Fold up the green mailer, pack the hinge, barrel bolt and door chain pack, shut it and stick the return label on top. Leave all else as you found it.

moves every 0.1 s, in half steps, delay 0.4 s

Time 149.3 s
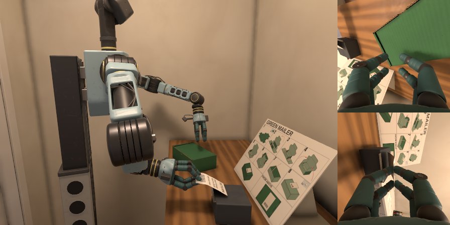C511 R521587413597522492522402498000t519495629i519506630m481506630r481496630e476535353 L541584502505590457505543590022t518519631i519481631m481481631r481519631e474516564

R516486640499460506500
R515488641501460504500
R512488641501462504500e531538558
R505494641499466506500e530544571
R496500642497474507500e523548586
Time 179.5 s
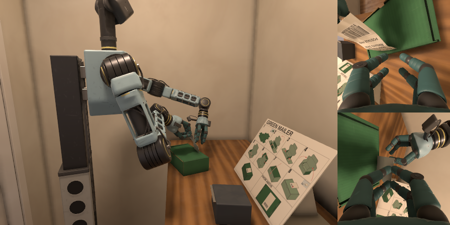C511 R523573499572554542547416527000t518490631i519501630m481497628r481488630e485561401 L542591516480584449492550586022t518520631i519481631m481481631r481519631e480521554

R496502498
R495506496i500497498
R491512494
R487516492t500503498m500499500r500501500
R482518488
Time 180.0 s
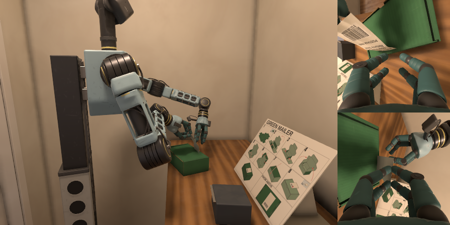C511 R523573499573554542547416527000t518489631i519502631m481501629r481486630e485561401 L542591516480584449492550586022t518520631i519481631m481481631r481519631e480521554

R477522487m500498500
R476526485t500502499
R475530483r500502500
R473534484
R473538484
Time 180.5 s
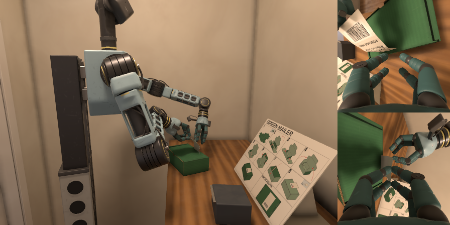C511 R520576497572554542547416527000t518489631i519502630m481501629r481486630e484561399 L542591516480584449492550586022t518520631i519481631m481481631r481519631e480521554

R474540486m500498499r500502499
R477540487i500497499
R481538489
R486532493t500502501i500504501m500504502r500498501
Rt500502500
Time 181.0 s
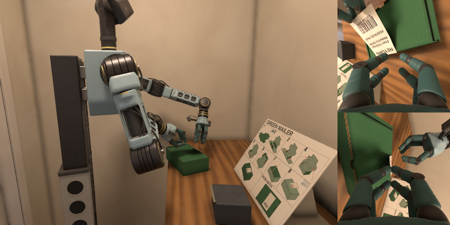C511 R516583494573554542547416527000t518489631i519502630m481501629r481486630e480562395 L542591516480584449492550586022t518520631i519481631m481481631r481519631e480521554

Rt500503500
Rt500504499
Rt500504500
Rt500502498i500495497m500494497r500506498
Rt500503498i500492496m500491496r500509497
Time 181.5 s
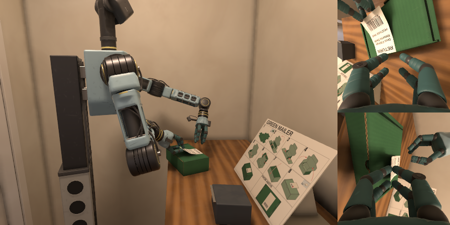C511 R512590492573554542547416527000t518490631i519505631m481503631r481485631e478562393 L542591516480584449492550586022t518520631i519481631m481481631r481519631e480521554

R496500498i500493497m500493497r500507498
R492500496t500502499i500496499m500497499r500503499e506498498
R489500495
R488498493m500500499r500501500
R488498493r500501499
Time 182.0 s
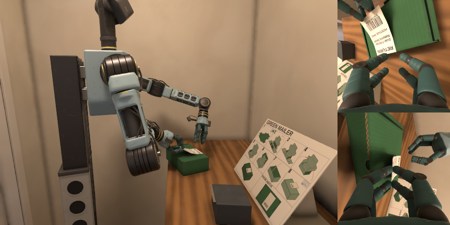C511 R512590492572554542547416527000t518492630i519505630m481500629r481489630e478562393 L542591516480584449492550586022t518520631i519481631m481481631r481519631e480521554

R488500493r500500499
Rt500502499m500501500
hold
Rm500501500r500499500
Rm500501500
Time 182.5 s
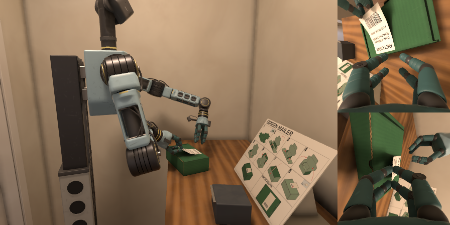C511 R510590491572554542547416527000t518492630i519505631m481499628r481489630e478562392 L542591516480584449492550586022t518520631i519481631m481481631r481519631e480521554

Rm500501500
Rm500501500
L492496484501502494500
L473490448505506482500
L456486419507508474500
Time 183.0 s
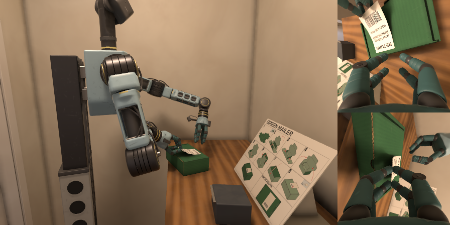C511 R510590491572554542547416527000t518491630i519505631m481501629r481487630e477562392 L542591516480584449492550586022t518520631i519481631m481481631r481519631e480521554

Rr500501500 L447488413506506472500
Rm500499500 L448494422505502475500
R499502498 L453502433505500478500
R499506498 L461510444503500483500e488496515
R499510498 L474520464
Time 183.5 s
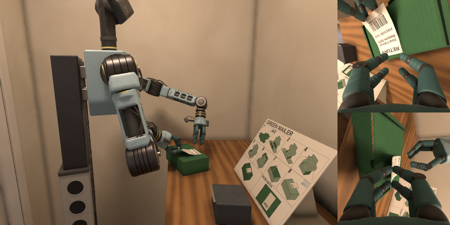C511 R510590491572554542547416527000t518491630i519505631m481502629r481487630e477562392 L536590506489587453501548588022t518520631i519481631m481481631r481519631e475520562

R499508498m500498499r500502499 L488526482499500496500
L496528493
L497528499
R497500499m500498500r500502500 L497524499
R497500499i500497498 L497518499
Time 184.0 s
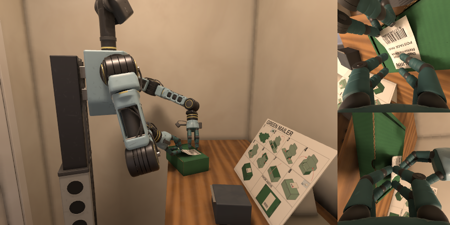C511 R510591491572554542547416527000t518491630i519505631m481502629r481487630e477562392 L530593496499589455506545589022t518520631i519481631m481481631r481519631e472520565

Rm500498500
Rr500504499 L499510498t500502501
Lr500504501
L498508497t500504502
Rt500501501i500501501m500504502r500503501 Lt500505502r500506502
